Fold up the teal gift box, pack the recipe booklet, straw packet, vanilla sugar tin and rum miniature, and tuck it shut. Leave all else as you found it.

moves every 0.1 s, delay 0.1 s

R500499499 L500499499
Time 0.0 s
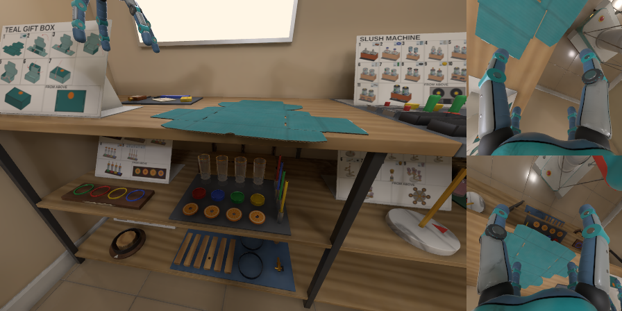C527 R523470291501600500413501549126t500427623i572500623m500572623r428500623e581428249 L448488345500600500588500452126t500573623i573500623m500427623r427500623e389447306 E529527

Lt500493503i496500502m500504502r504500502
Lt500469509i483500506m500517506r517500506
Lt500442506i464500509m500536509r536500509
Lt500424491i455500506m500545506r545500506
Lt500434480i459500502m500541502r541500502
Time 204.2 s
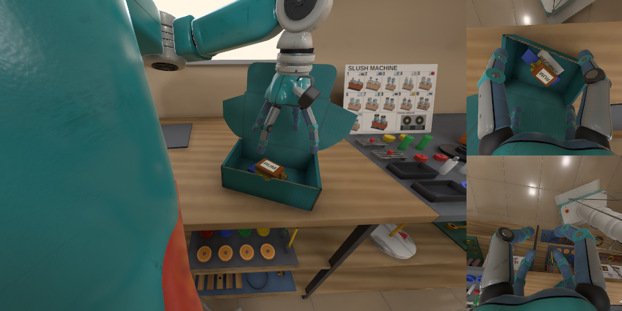C535 R597540207500600500418500557046t500471623i529500623m500530623r470500623e603491134 L530544324500600499429500429126t500573623i573500623m500428624r430500625e465502353 E560535

R502495509503497501500t500502500i496500499m500496499r504500499 L501497498501504500500t500489500i491500500m500508499r506500498
R506489527507492503500t500511496i484500494m500484494r517500494 L504494497501512500500t500487500i487500500m500511499r511500499
R510484540510489504500t500503499i496500499m500496499r505500499 L507492496500517500500t500488500i488500500m500510499r510500499
R511483543512489504500t500511496i484500494m500484494r516500494 L508492496500519500500t500492500i489500500m500511500r510500500e510487504
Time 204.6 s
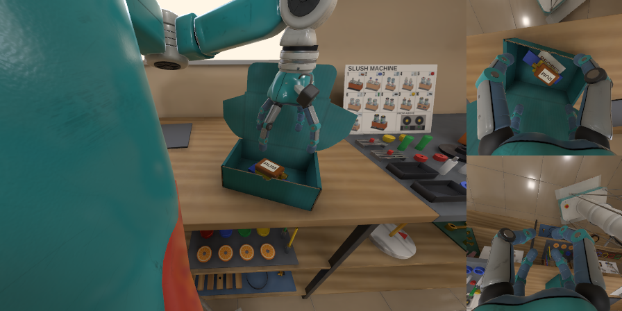C535 R599536217496600508413492548030t500477621i520500620m500520620r480500620e605491140 L532543323500600500419500441109t500561623i561500623m500438623r439500623e468501354 E560535

R511483543512489504500t500497502i506500503m500505503r494500503 L507492496500519500500t500494500i488500500m500512500r512500500e510482505
R511483543512488504500t500503500i495500499m500495499r504500499 L506490496500519500500t500495500i488500500m500512500r512500500
R511483543512488504500t500494503i509500504m500509504r491500504 L506491496500518500500t500495500i489500500m500512500r511500500
R511484542512488504500 L507492496500518500500t500494500i488500500m500512500r512500500
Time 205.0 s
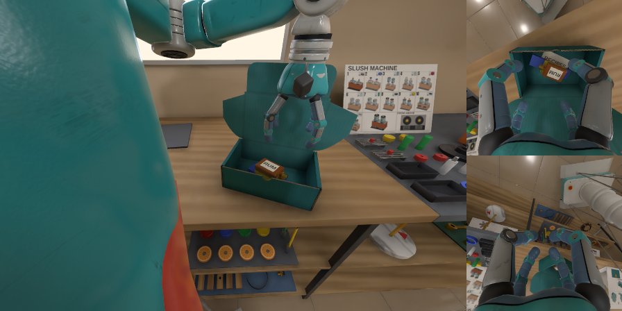C535 R604530236486596524407479529027t500478622i519500621m500519621r481500621e607492152 L535539321500600500406500466089t500553623i548500623m500452623r451500623e472495355 E560535

R508487532509491503500r493500502 L507492496500519500500t500493500i488500500m500512500r512500500
R503493515504496501500 L506491496500519500500t500492500i488500500m500512500r512500500
L506491495500518500500t500491500i488500500m500512500r512500500
L506491495500518500500t500491500i488500500m500512500r512500500
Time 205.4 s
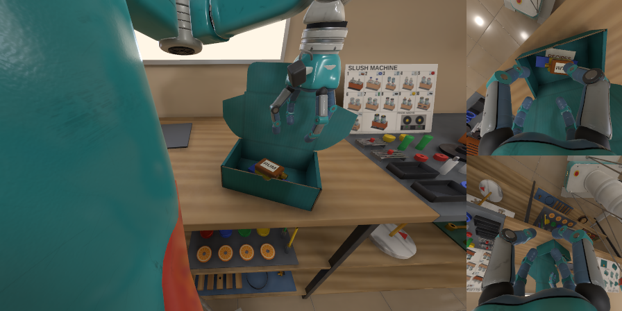C535 R606526245481593530405475520038t500474623i525500623m500525623r474500623e607492159 L538536319500600500400500494065t500544623i534500623m500466623r465500623e476494354 E560535

R499499499 L507491496500519500500t500488500i494500500m500505500r506500500
L507491496500519500500t500488500i495500500m500505500r506500500
L507492496500519500500t500488500
L507492496500519499500t500497499i492500498m500509498r508500498e508487501
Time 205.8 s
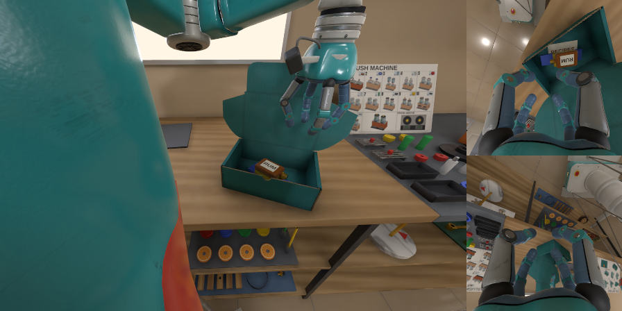C535 R606526245481593530405475520038t500474623i525500623m500525623r474500623e607492159 L541533318500600500403500523044t500530624i527500623m500473623r473500623e480492354 E560535

L506491496500518499500t500497500i499500500m500501500r501500500e507482502
L506491496500518500500t500498500
L507491495500519500500t500497500
L507491495500519500500m500499500r499500500
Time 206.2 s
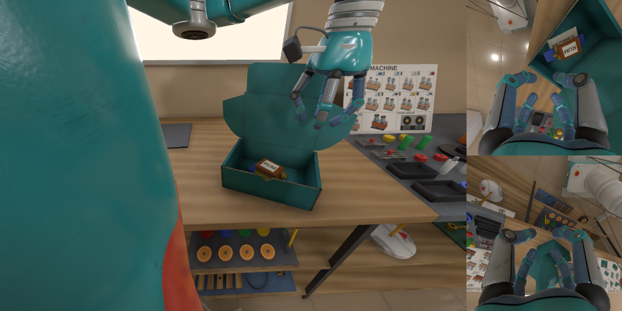C535 R606526245481593530405475520038t500474623i525500623m500525623r474500623e607492159 L545530316500600500413500549039t500527623i525500623m500475623r475500623e484487354 E560535

L506491496500518500500
L506492496500518500500
L505493497500514500500
L502496498501507500500
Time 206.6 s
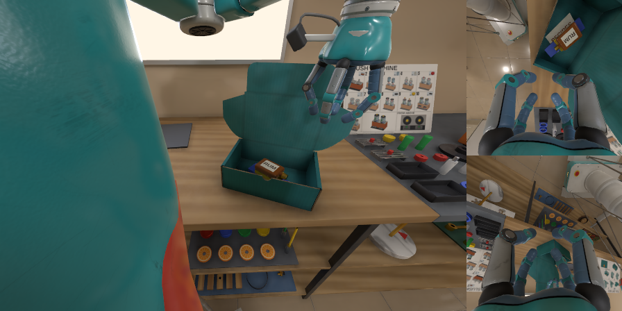C535 R606526245481593530405475520038t500474623i525500623m500525623r474500623e607492159 L548527314499600499428500570038t500526623i526500623m500475623r474500623e488485353 E560535

hold
hold
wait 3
L498499500
hold
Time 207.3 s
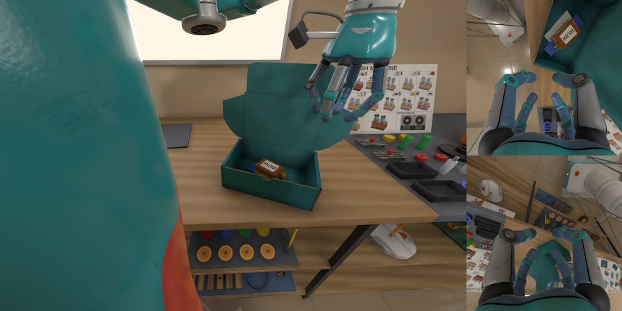C535 R606526245481593530405475520038t500474623i525500623m500525623r474500623e607492159 L548527314499600500429500571038t500526623i526500623m500475623r474500623e488485353 E560535

hold
hold
B500500503
B501500512
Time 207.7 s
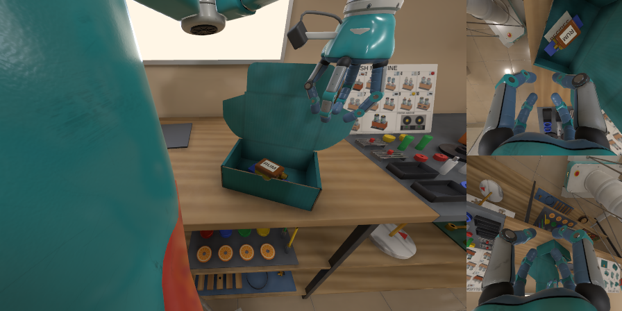C535 R606526245481593530405475520038t500474623i525500623m500525623r474500623e607492159 L547527314499600500429500571038t500526623i526500623m500475623r474500623e488485353 E560535

B502500519
B502501516
L499498500
B500502504
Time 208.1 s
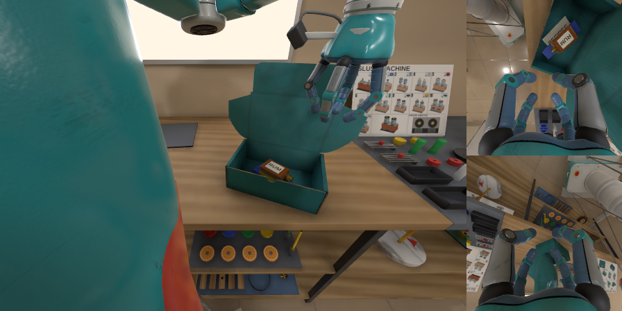C535 R606527245481593530405475520038t500474623i525500623m500525623r474500623e607492158 L547527314499600500429500571038t500526623i526500623m500475623r474500623e488485353 E560535

B500502504
B501502505
B501503506
B501503507
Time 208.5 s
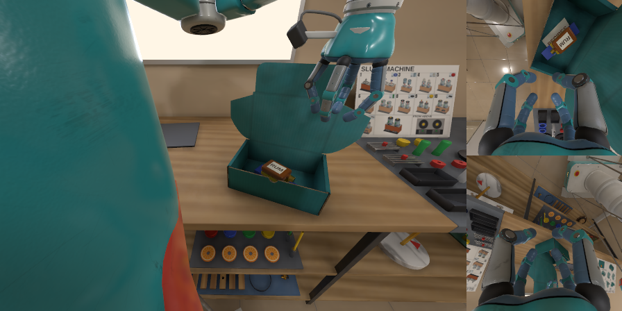C535 R606526245481593530405475520038t500474623i525500623m500525623r474500623e607492158 L547527314499600500429500571038t500526623i526500623m500475623r474500623e488485353 E560535

B501503509
B501504510
B501504512
B501504513
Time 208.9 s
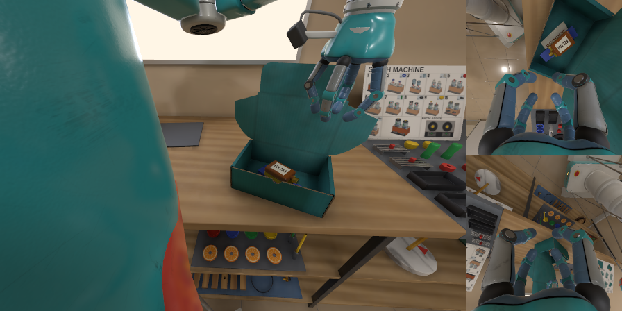C535 R606526245481593530405475520038t500474623i525500623m500525623r474500623e607492158 L547527314499600500429500571038t500526623i526500623m500475623r474500623e488485353 E560535

B502505514
B503506515
B503506515
B503507515
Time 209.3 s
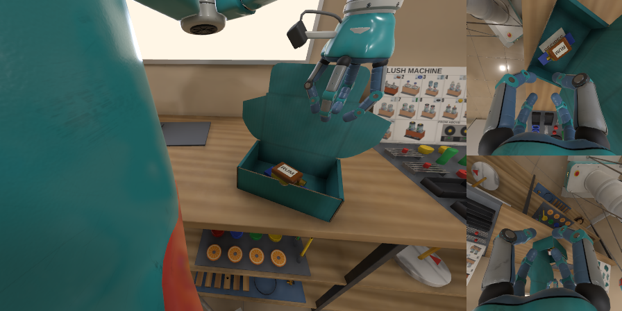C535 R606527245481593530405475520038t500474623i525500623m500525623r474500623e607492158 L547527314499600500429500571038t500526623i526500623m500475623r474500623e488485353 E560535

B504508516
B504508515
B503509514
B503510516
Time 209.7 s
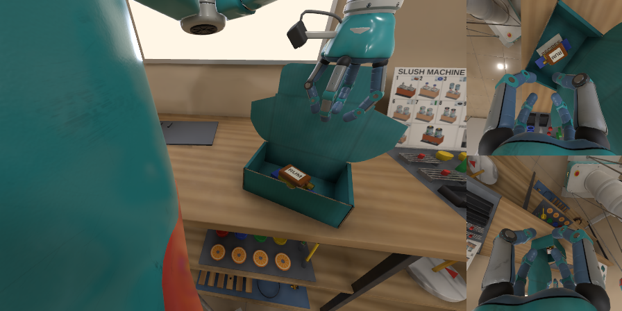C535 R606527245481593530405475520038t500474623i525500623m500525623r474500623e607492158 L547527314499600500429500571038t500526623i526500623m500475623r474500623e488485353 E560535

B503510518
B503511517
B503512517
B503513516
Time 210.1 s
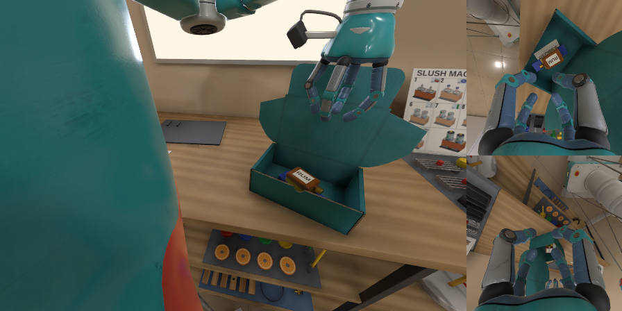C535 R606526245481593530405475520038t500474623i525500623m500525623r474500623e607492158 L547527315499600500429500571038t500526623i526500623m500475623r474500623e488485353 E560535

B503514515
B503514515
B502515514
B502516513
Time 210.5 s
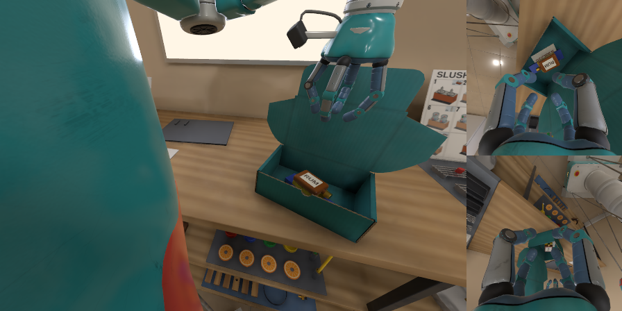C535 R606527245481593530405475520038t500474623i525500623m500525623r474500623e607492158 L547527315499600500429500571038t500526623i526500623m500475623r474500623e488485353 E560535

B502516514
B502517512
L499499500 B502517511
R499498500 B501518510
